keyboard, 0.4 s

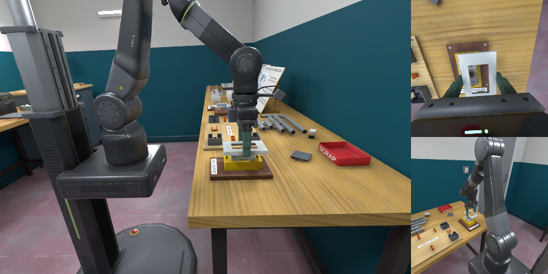R 100 237 541, 0 100 0, -2 0 -100, 73. Base. Camera 1128, -2 35 94, 100 4 0

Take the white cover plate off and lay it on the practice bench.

> a2 f12 s76 x10
